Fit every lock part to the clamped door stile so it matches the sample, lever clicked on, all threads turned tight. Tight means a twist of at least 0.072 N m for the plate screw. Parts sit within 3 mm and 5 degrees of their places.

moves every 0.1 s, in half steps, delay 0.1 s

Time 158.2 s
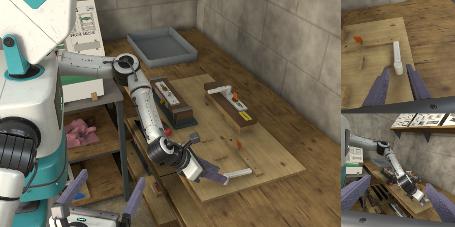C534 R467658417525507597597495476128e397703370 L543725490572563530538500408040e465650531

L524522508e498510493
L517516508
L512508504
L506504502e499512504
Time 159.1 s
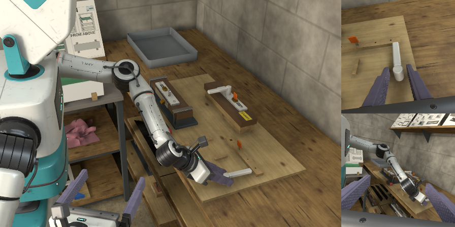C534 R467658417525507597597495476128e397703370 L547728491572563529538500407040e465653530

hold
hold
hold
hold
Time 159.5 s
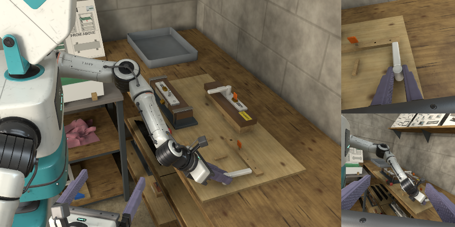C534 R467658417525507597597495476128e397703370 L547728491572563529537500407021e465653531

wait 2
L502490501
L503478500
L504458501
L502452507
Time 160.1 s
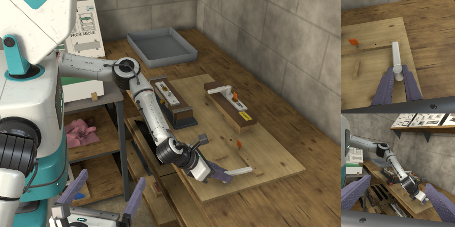C534 R467658417525507597597495476128e397703370 L547722491572563529537500407021e465650532

L493454522
L483454542
L473456565
L466462582501498498500
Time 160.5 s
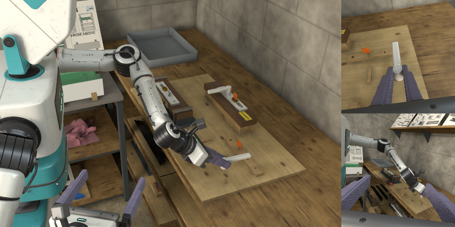C534 R467658417524507597597495476128e397703370 L544713500572563529537500407021e465642544

L465470589
L464474591501498498500e479464587
L463476592e472462587
L461478594501500498500e466470585
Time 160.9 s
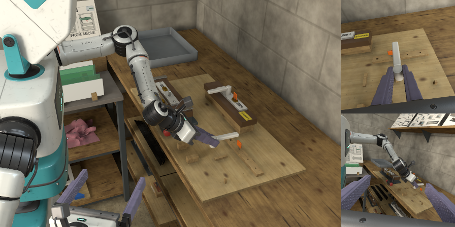C534 R467658417525507597597495476128e397703370 L535707520573562529537500407021e460634564

L461480594501500498500e460476583
L461482594501498498500e453478582
L463482592501498498500
L463484592
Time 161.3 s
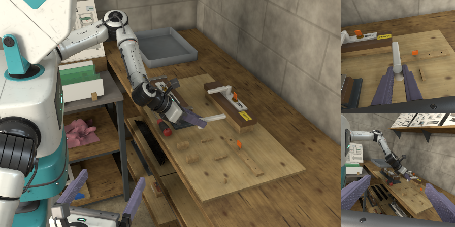C534 R467658417524507597597495476128e397703370 L526702541574560529537499407021e449629583

L463484592501500498500
L461486594
L461488594501498498500
L463490592502498497500e407522573
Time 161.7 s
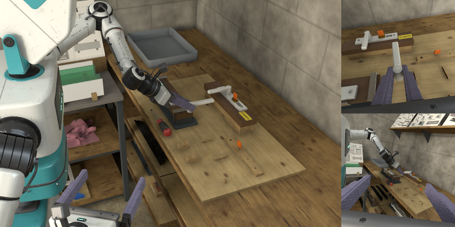C534 R467658417524507597597495476128e397703370 L517699562575559530537499407021e431628600

L463492592e397540570
L461492594501500498500e391542558
L460496595501500498500
L463500592
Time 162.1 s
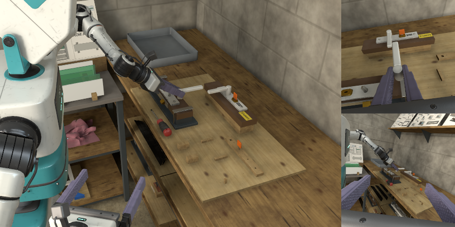C534 R467658417525507597597495476128e397703370 L507698585576558530537500407021e407637613

L465504586501498498500e397540523
L469510577
L478518556
L487520533501500498500
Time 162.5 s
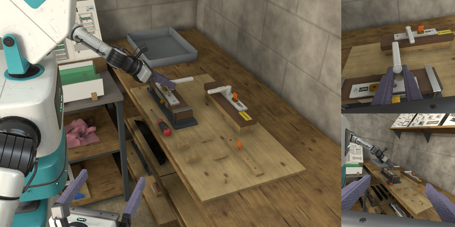C534 R467658417525507597597495476128e397703370 L501701599576557530537500407021e388644616

L494514515
hold
hold
hold
hold
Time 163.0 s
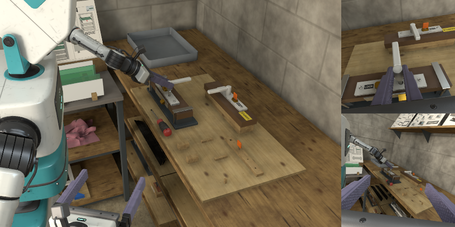C534 R467658417525507597597495476128e397703370 L501702600576557531537500407021e386644616

hold
L503496500
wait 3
L500502500
L498506499500498503500
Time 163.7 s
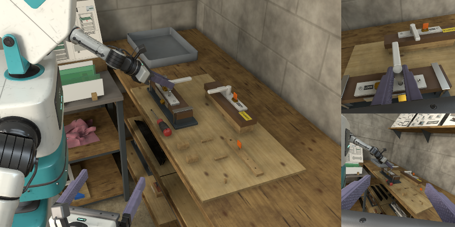C534 R467658417525507597597495476128e397703370 L501702600576557531537500407021e386644616

L497510500
L500510500
L500512500
L500512500
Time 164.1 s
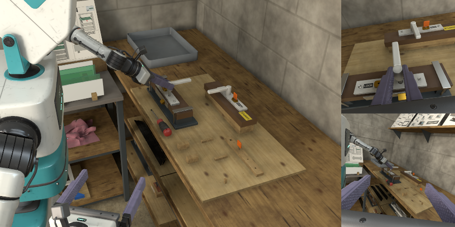C534 R467658417525507597597495476128e397703370 L501704600575558531538501408021e388644616

L500512500
L500510500
L498510499
L498512499
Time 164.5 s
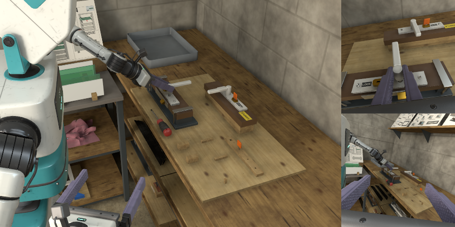C534 R467658417525507597597495476128e397703370 L501707600575558531538501408021e389644616

L500512500
L500510500
L500508500
L500506500
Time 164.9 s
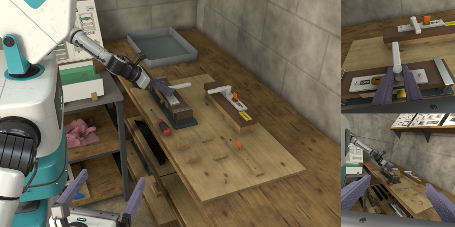C534 R467658417525507597597495476128e397703370 L501709600575558531538500408021e389645616

L500504500
hold
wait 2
L500508500
L500514500
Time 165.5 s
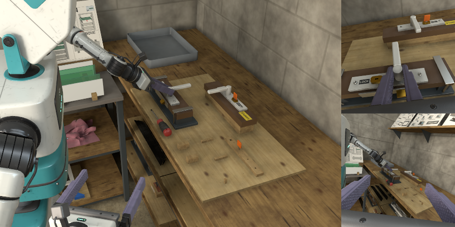C534 R467658417525507597597495476128e397703370 L501709600575558532538501408021e390645616

L499520502
L499524502
L497526500
hold
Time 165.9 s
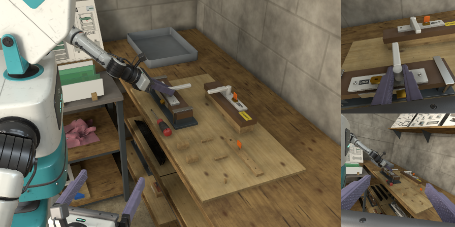C534 R467658417525507597597495476128e397703370 L501709600577556532538501408021e390645616

L497526500
hold
hold
L497532500
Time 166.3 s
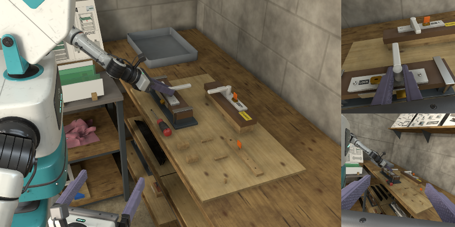C534 R467658417525506597597495476128e397703370 L501709600577555532538501408021e390645616

L497536500
L497536500
hold
hold
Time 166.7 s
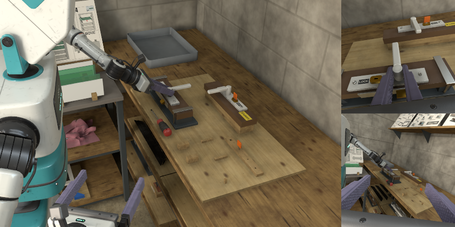C534 R466658417525506597597495476128e397703370 L501710600577555532538500408021e390645616

hold
L497512500
L497496500
L498492499
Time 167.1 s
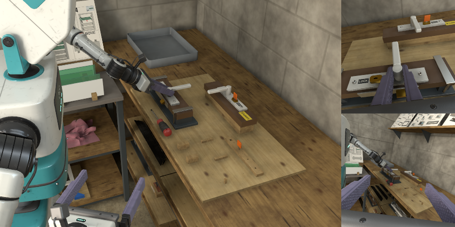C534 R467658417525507597597495476128e397703370 L501710600575558531538500408021e390645616

hold
L500490500
hold
L498498499500500500500
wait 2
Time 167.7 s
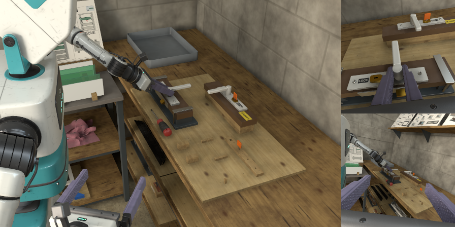C534 R467658417525507597597495476128e397703370 L501710600575559531538500408020e390645616

hold
L500498500
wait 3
L500498500500500500514
L500496500
L500492500501500498500
L500494500
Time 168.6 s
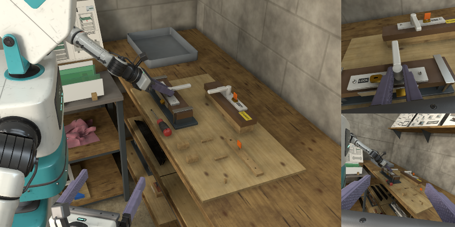C534 R467658417525507597597495476128e397703370 L501710600575559531538500408034e390645616

hold
hold
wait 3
L497502500
hold
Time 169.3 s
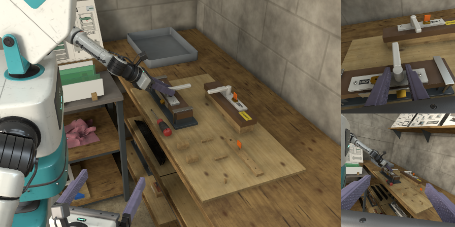C534 R467658417525507597597495476128e397703370 L501709600575558531538500408034e389645616

hold
L498498499
L494490498
L490478497
L485466494
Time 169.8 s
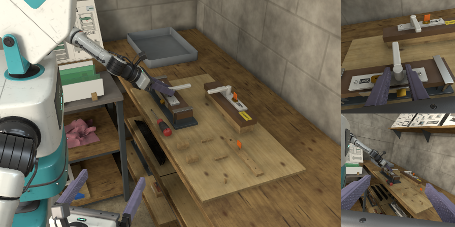C534 R467658417525507597597495476128e397703370 L500708600575558531538500408034e387645616

L484458488
L499458472
L521464449500500500517
L542478429
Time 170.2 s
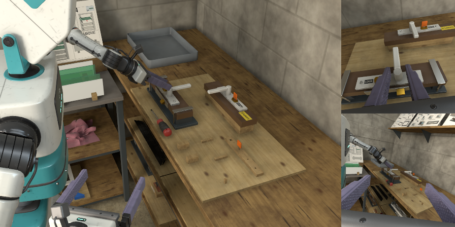C534 R467658417525507597597495476128e397703370 L498699595575558531538500408034e390643616

L554490415e619470482
L560500410501500498500e627470471
L560504410
L559510412
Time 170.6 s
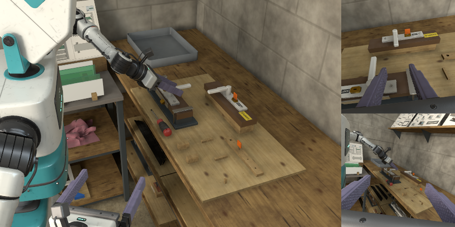C534 R467658417525507597597495476128e397703370 L513697574575558532539501408051e417638610

L562512412
L564514413
L562516414498502499500
L562520414e577510428
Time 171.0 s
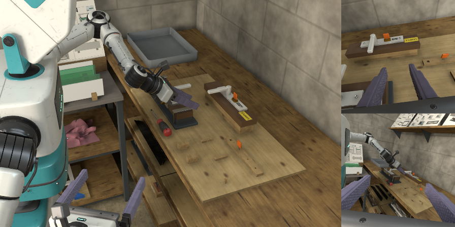C534 R467658417525507597597495476128e397703370 L525700557575558532539500408051e440639596

L563522417e571512423
L564524418e563518420
L563528420e556522417
L563532427
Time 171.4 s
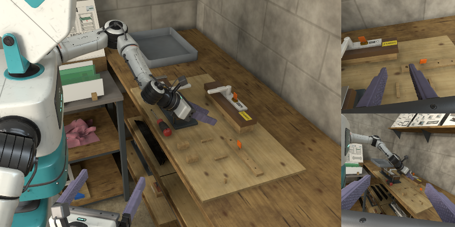C534 R467658417525507597597495476128e397703370 L540705539575558531538500408051e455643577

L559534439
L545532461
L529528482
L515518494
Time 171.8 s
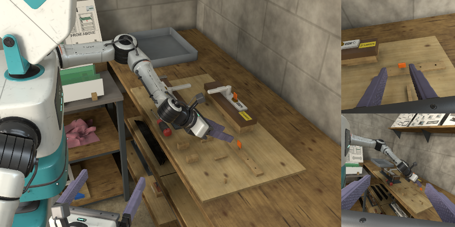C534 R467658417525507597597495476128e397703370 L551713527575558531538500408051e461649564

hold
hold
hold
hold
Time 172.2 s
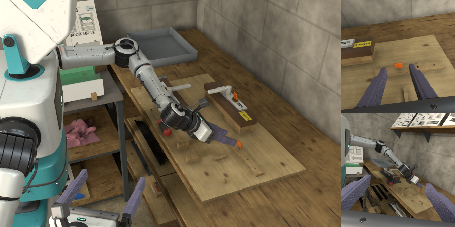C534 R467658417525507597597495476128e397703370 L552714527576558531538500407051e461649564

hold
L500498503
hold
hold
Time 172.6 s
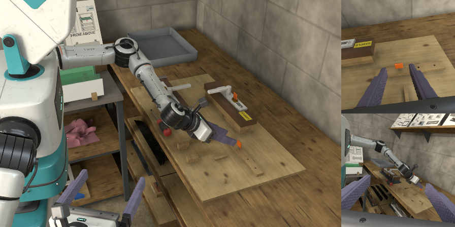C534 R467658417525507597597495476128e397703370 L552714527576558531538500407051e461649564

hold
L510508503
L521516506
L526522509
L530524510
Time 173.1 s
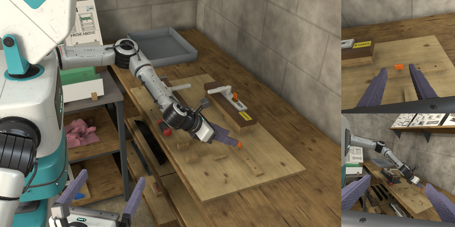C534 R467658417525507597597495476128e397703370 L556717529576558531538500408051e461651563

L528524509
L526522509
L521516509
L514510505
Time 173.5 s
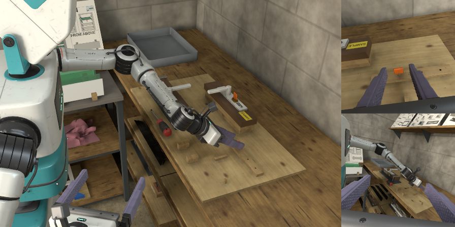C534 R467658417525507597597495476128e397703370 L562722531576558531538500408051e462655560

L509504502
L504502501
hold
hold
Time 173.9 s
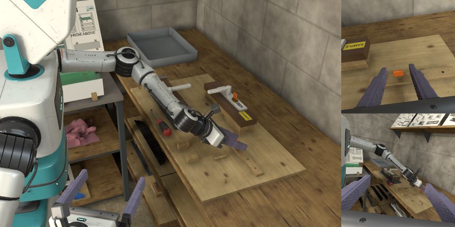C534 R467658417525507597597495476128e397703370 L563722531576558531538500407051e462656559

L499500502500500500460
L499500502500500500460
L502500501500500500460
hold
hold
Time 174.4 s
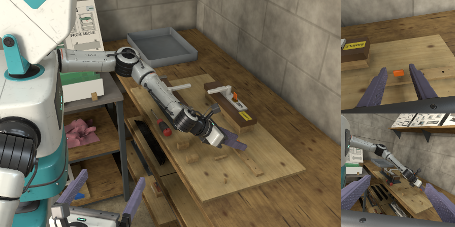C534 R467658417525507597597495476128e397703370 L563722531576558531538500407048e462656559

L498500499500500500463
hold
hold
hold
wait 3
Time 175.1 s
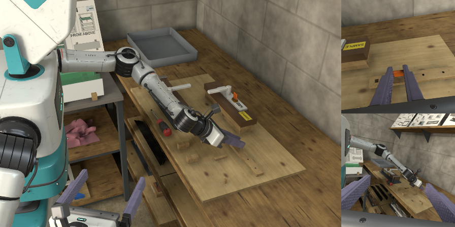C534 R467658417525507597597495476128e397703370 L563722531576557531538500407023e462656559

hold
L498492499
L498482499
L498468499
L496458502
L489448512
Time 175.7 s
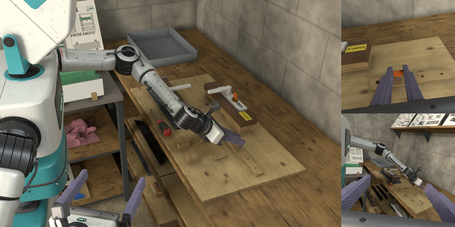C534 R467658417525507597597495476128e397703370 L563717531576558531538500407023e462652561

L481436525e490452540
L466434545
L453438562
L443448572500500503500
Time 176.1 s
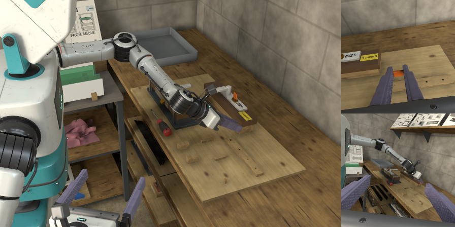C534 R467658417525507597597495476128e397703370 L555702540576557531538500407023e457642574

L439456577
L438464578499500502500
L437470583
L436474584499498504500
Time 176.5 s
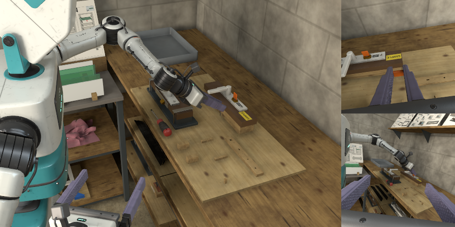C534 R467658417524507597597495476128e397703370 L541693558576558530537499407023e442636593

L434478583
L434482583500500503500e413490562
L435488586500500503500e406494557
L433490585
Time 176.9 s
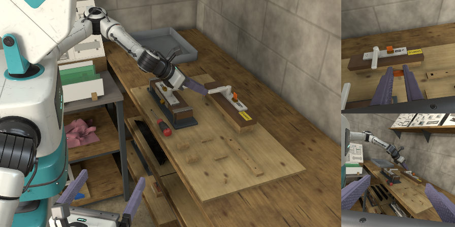C534 R467658417524507597597495476128e397703370 L528689574574560530537500407023e422634607

L433494585
L434498583500500503500
L434504583499500504500
L434510583
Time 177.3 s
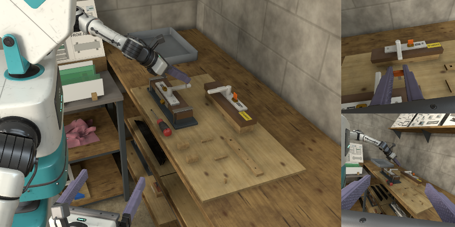C534 R467658417524507597597495476128e397703370 L511688595573561529537500407023e398639615

L436520582499498502500
L442534574
L453544562
L470544540
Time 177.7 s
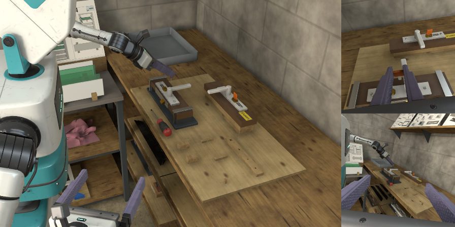C534 R467658417525507597597495476128e397703370 L498695611573562529538500407023e378646615

L484540521
L494524508
L499508502
hold
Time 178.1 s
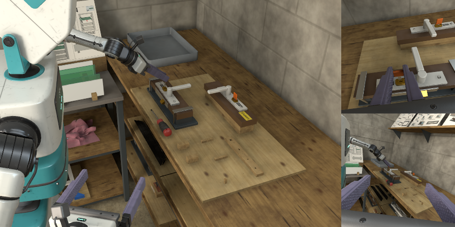C534 R467658417525507597597495476128e397703370 L495701613573562530538500407023e375647615

hold
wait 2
L501500498
hold
hold
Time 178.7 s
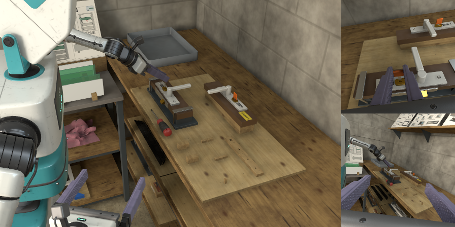C534 R467658417525507597597495476128e397703370 L496701613573562530538500407023e376647615

hold
L500502500499500502500
L500504500
L500508500500502503500
L498510499
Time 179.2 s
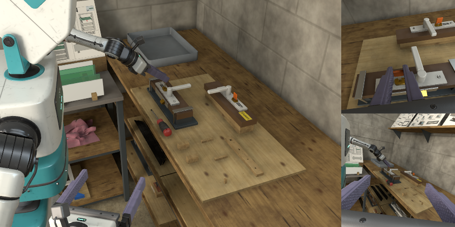C534 R467658417525507597597495476128e397703370 L495702613572563529537500407023e376647615

L500512500
L500512500
L500510500
L500510500
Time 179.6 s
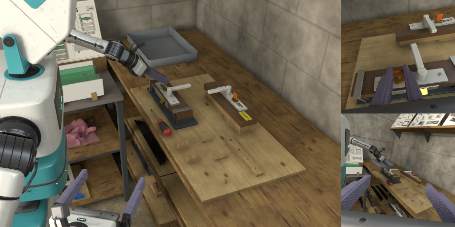C534 R467658417525507597597495476128e397703370 L495705613572563529537500407023e377647615

L500512500
L500512500
L500512500
L500510500
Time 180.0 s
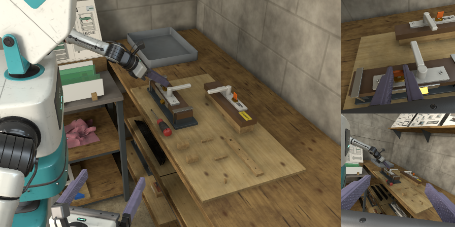C534 R467658417525507597597495476128e397703370 L495707613572563529537500407023e377647615

L500508500
L500506500
hold
hold
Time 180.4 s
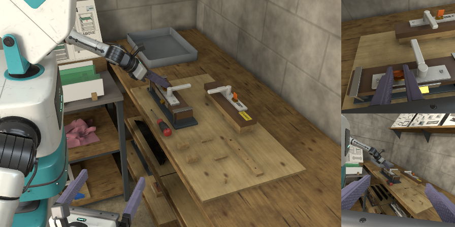C534 R467658417525507597597495476128e397703370 L495708613572563529537500407023e378647615

hold
L500502500500500500513
hold
hold
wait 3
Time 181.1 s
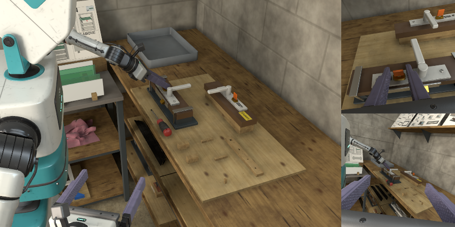C534 R467658417525507597597495476128e397703370 L495708613572563529537500407036e378647615

L500498500
hold
hold
L496490499
L491476496
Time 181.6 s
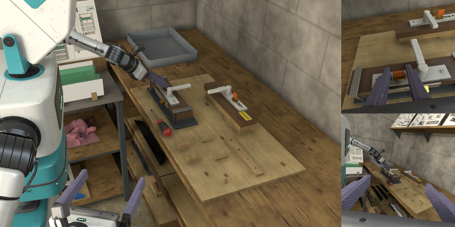C534 R467658417525507597597495476128e397703370 L495708613572563529537500407036e377647615

L485464494
L482456494
L484450495
L485446494500500500540
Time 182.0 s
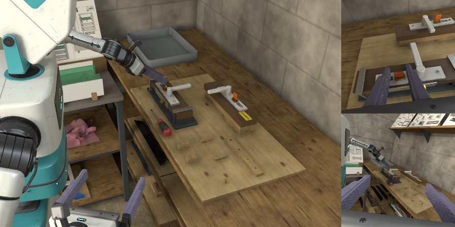C534 R467658417525507597597495476128e397703370 L491698611572563529537500407036e372647614

L476442492500500500540e474514491
L465440486499500502540
L459448484500500500540
L459464484500500500540
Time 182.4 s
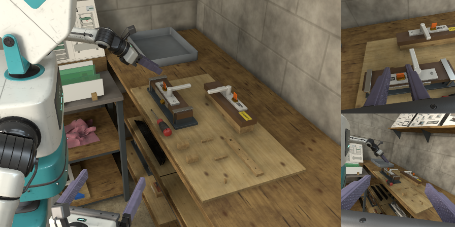C534 R467658417525507597597495476128e397703370 L484685609572563529537500407059e365650612

L468478489500498500531
L479486491
L491492496
hold
